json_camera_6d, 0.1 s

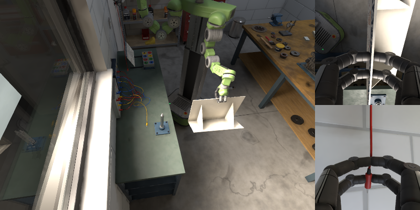R -342 -806 1340, -80 58 18, 39 72 -58, 0, tips 18 1 128, 18 11 128, -18 12 129, -18 -9 128. L 490 -41 1362, 1 63 77, 9 77 -63, 0, tips 18 13 129, 18 -2 128, -18 -2 129, -18 13 129. Base. Camera 1250, -1 -63 -78
{"right": {"position": [-0.342, -0.806, 1.340], "rotation": [0.465, 0.389, 0.796, 0.387, 0.719, -0.577], "gripper": 0.000, "thumb": [0.018, 0.001, 0.128], "index": [0.018, 0.011, 0.128], "middle": [-0.018, 0.012, 0.129], "ring": [-0.018, -0.009, 0.128]}, "left": {"position": [0.490, -0.041, 1.362], "rotation": [0.996, -0.079, 0.052, 0.094, 0.770, -0.631], "gripper": 0.000, "thumb": [0.018, 0.013, 0.129], "index": [0.018, -0.002, 0.128], "middle": [-0.018, -0.002, 0.129], "ring": [-0.018, 0.013, 0.129]}, "base": [0.000, 0.000, 0.000]}

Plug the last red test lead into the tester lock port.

{"right": {"position": [-0.342, -0.806, 1.340], "rotation": [0.465, 0.389, 0.796, 0.387, 0.719, -0.577], "gripper": 0.000, "thumb": [0.019, 0.017, 0.113], "index": [0.018, -0.017, 0.107], "middle": [-0.018, -0.019, 0.105], "ring": [-0.018, 0.019, 0.105]}, "left": {"position": [0.490, -0.042, 1.361], "rotation": [0.996, -0.079, 0.052, 0.094, 0.768, -0.634], "gripper": 0.000, "thumb": [0.018, 0.002, 0.122], "index": [0.018, 0.014, 0.115], "middle": [-0.018, 0.014, 0.116], "ring": [-0.018, -0.005, 0.116]}, "base": [0.000, 0.000, 0.000]}
